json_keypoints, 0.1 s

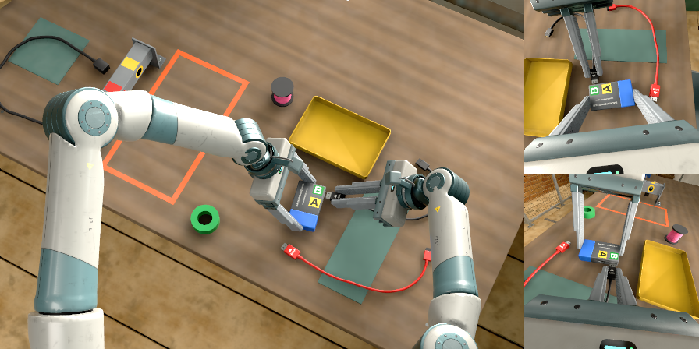R 710 136 21, -27 71 -64, 93 36 1, 19. L 650 193 23, 16 -41 -90, -93 -37 0, 99. Camera 84 -197 1734, 30 27 -92, 61 -79 -3
{"right": {"points": [743.1, 50.8, 98.2, 692.3, 129.4, 20.6, 728.4, 143.5, 20.9]}, "left": {"points": [630.7, 242.4, 131.0, 594.5, 171.1, 23.4, 705.5, 214.7, 23.4]}}

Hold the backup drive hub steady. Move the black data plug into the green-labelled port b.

{"right": {"points": [746.0, 51.4, 96.7, 703.2, 133.2, 19.5, 721.8, 140.6, 19.5]}, "left": {"points": [631.2, 240.0, 116.1, 600.6, 173.2, 7.4, 699.1, 212.3, 7.3]}}
